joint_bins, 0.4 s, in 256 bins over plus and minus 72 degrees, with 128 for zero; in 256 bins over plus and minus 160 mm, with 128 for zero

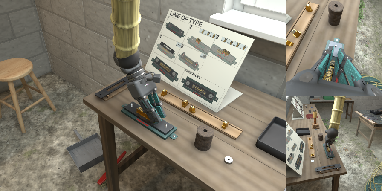R joints 116 17 13 103 92 53 -15, 702 -374 815, 1 -58 -82, -100 6 -5, 15. Torso joints 705. Base. Camera 150 -764 1416, 62 50 -61, 63 -77 0

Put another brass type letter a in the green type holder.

126 128 130 125 133 131 121 0 128 128 128 128
